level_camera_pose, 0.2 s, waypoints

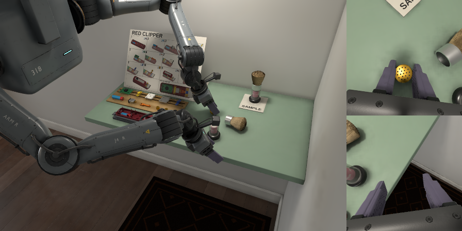R 94 683 643, 55 82 16, 26 1 -97, 70. L 130 702 915, 48 87 6, 13 0 -99, 32. Camera 732, -5 62 78, 100 8 0
R524671411555582516526501403070 L532675479548587506513500401032

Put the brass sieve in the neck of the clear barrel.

L532670474546589501501500400029
